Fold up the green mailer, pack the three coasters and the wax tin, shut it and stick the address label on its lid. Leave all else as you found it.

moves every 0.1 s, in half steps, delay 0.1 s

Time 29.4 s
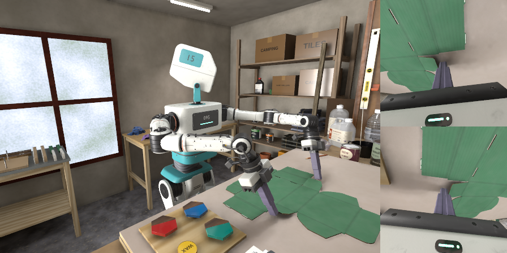C513 R568614402543590493569472567000e470555436 L641614460498590457581527552000e624559561

R520488514517488476500 L479486484482510522500
R519474515513492480500 L479474484481510525500
R533472526508496489500 L467472474488508517500e496498491
R543478533503498496500 L457478467495504504500
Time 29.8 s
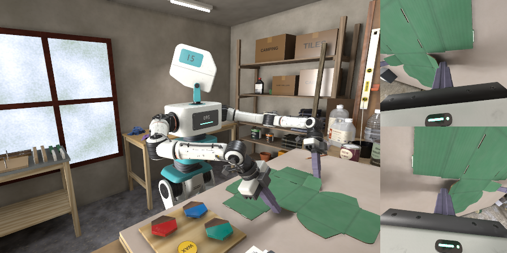C513 R572611405557582507558454567000e467561435 L637611456480582446578546542000e624564563

R545480538 L451478464
R544484541 L448484466
R546494540499502503500e538486504 L450494466504498498500
R548504539496502506500e539482507 L452506466505498496500
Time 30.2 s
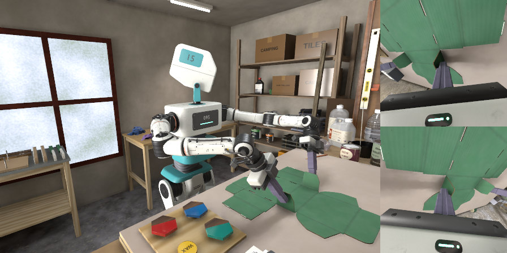C513 R582607413557581507558453567000e473560436 L627607449480582446579546541000e623562558

R543518533493504508500 L457520467505496493500
R536528527493504508500 L466528472506496490500
R525528519496502506500 L475528481
R511520508 L488518490
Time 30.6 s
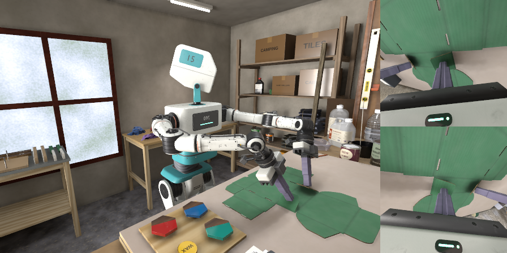C513 R590611420553585502562460568000e481557438 L618612442486585449580540544000e619562551

R493486495 L507486505e504484505
R478448482498500501500 L522448518502498499500
R464422473492506511500 L536422527510494488500
R456422473486510520500 L537420535517492480500
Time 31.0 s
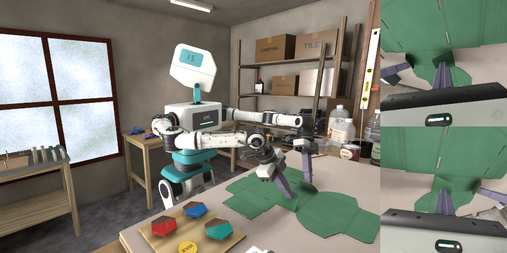C513 R588606418551586500563462567000e482555438 L621606444488586451580538546000e620559551

R431450487489508528500 L531450563523492482500
R405486506497506530500 L520486595526492489500
R393504519501506529500 L511504608529494495500
R395508527504506527500e450478493 L502508608530494497500
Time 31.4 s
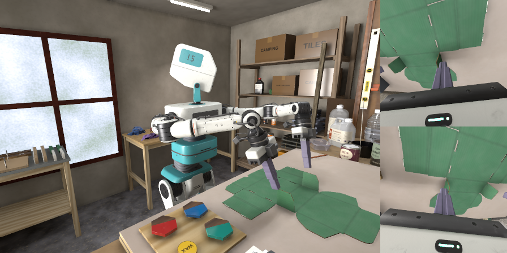C513 R571597416533594492573480565000e478546438 L626597460500594466580520556000e621549555

R403516543506504526500 L482516604526496498500e518486547
R411522559507502523500 L464522600525498501500
R418526569509500522500 L454526598524500504500
R420528573509500522500 L451528595524500504500
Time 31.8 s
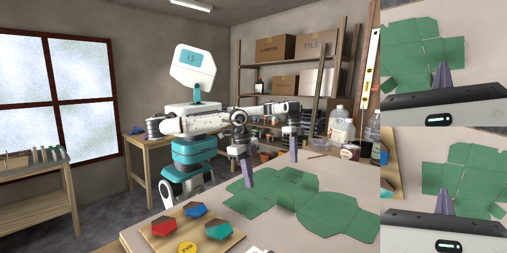C513 R551600426516599494577491563000e467543436 L621600482502599484579508561000e625547566

R421530574509502522500 L449528596523498502500
R427526569510502520500 L452526588521498503500
R452516543506500513500 L469516555514500502500
L487508520
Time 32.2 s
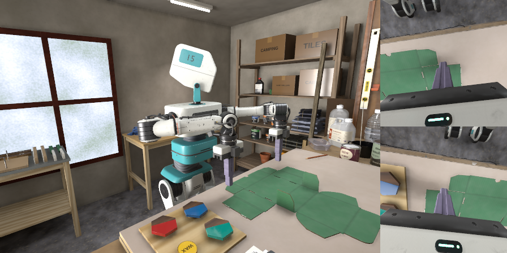C513 R535606441502600499579499562000e460544436 L611606501501600499578500562000e628549574

R499502503
R501502502503500501500 L500502500501500502500
R501506502 L500504500
R501530502e502504499 L497528499e500506500
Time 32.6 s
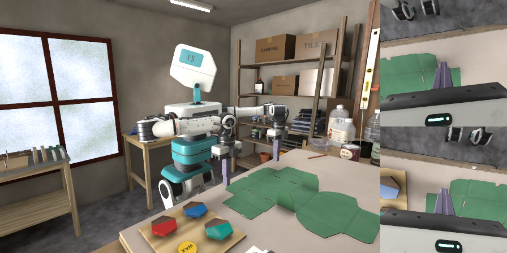C513 R534606441500600500579500562000e459545435 L611606502500600500578500562000e628549574

R500554504 L496554500e502516504
R497554504 L497554499
R500540504 L495540498
R511520508 L487520491
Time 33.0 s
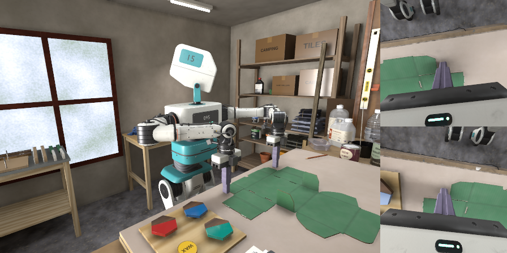C513 R534616442500600500578500562000e459548435 L610616502500600500578500562000e628552575

R519504515 L480504487
R518490514 L482492486
R509476505 L489478492
R510462506 L489464492
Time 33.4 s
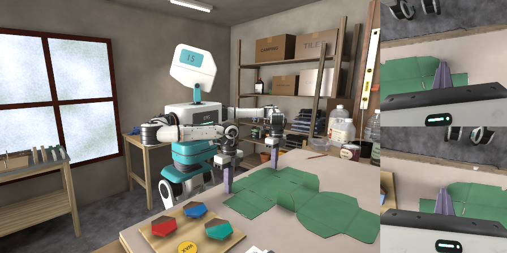C513 R536616444499600500579501562000e462548435 L608616500501600501578499562000e628553572

R515458513 L485458487
R521458516 L479458484
R521464516503500496500 L479464484495502504500
R494488496511500486500 L504488503488502517500
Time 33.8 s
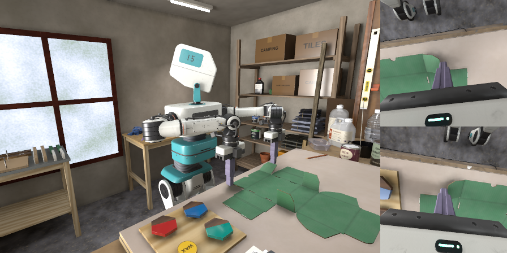C513 R539607446500600500579501562000e464545436 L605607498501600501579499562000e627550569

R465508475519500475500 L532508524481500525500
R468510476513500480500 L532508524486498518500
R489502492505500493500
R500500500
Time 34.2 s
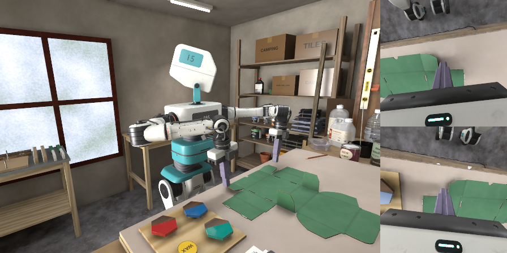C513 R534608443512599509578485561000e452548435 L609608502489599491578515561000e629553581

hold
R500506500501500497500 L500506500498500501500
R501530497509500487500e470514503 L496532497490500512500e505516529
R504554498518500478500 L495554494483500524500
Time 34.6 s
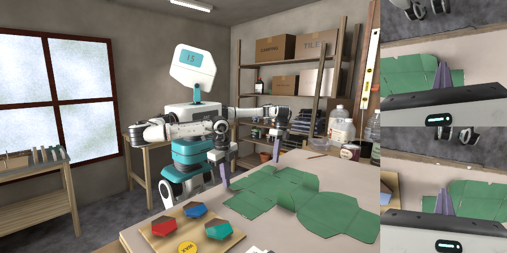C513 R535609443514598511577483561000e451549435 L609609501487599489578517561000e629553581

R512542505519500475500 L488542488483500524500
R520514513516500479500 L480514483486500518500
R520486514517500476500 L479486484484500521500
R520474514518500473500 L480474486481498525500
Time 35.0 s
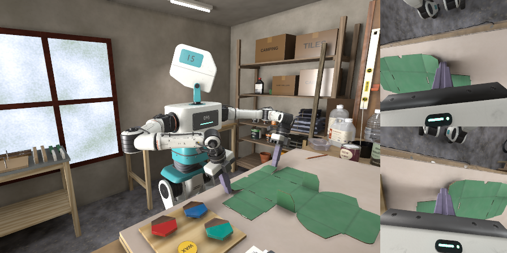C513 R537615444530592524573462557000e443555436 L606616499472593478573536558000e630559588

R532470524514500482500 L469470477485500519500
R541476533 L457476467492500511500
R548476534 L453476463
R549478536 L451478464
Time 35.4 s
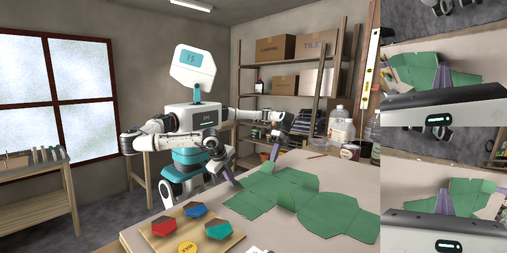C513 R544610449539587531568450554000e442557437 L599610493461587469568550554000e629561589

R551488540498500501500 L450488462503500496500e497486453
R551502540495500504500 L449504460504500494500e493488441
R544522534493500508500 L456522466505500491500e492492442
R535536525494500510500e557496499 L467534474506500490500e491504453
